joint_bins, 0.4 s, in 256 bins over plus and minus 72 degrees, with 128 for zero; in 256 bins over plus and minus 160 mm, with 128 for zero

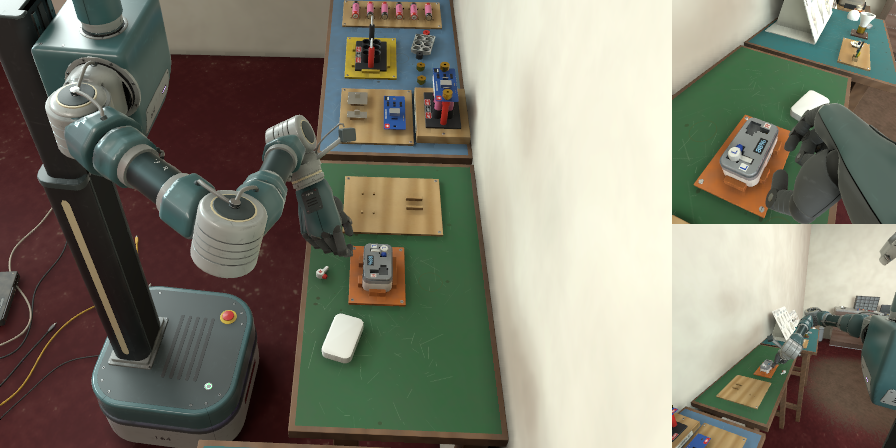R joints 88 38 -108 124 -134 110 -2, 496 -144 65, 48 5 -87, 14 -99 2, 12, tips 17 28 106, 17 66 107, 7 43 74, -10 40 66, -22 39 60. Torso joints 669. Base. Camera 580 -992 1049, -9 67 -74, 99 13 0

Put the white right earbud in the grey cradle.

135 113 122 111 175 135 182 35 128 128 128 128 128 128 128 128 128 128 128 128 128 128 128 128 128 128 128
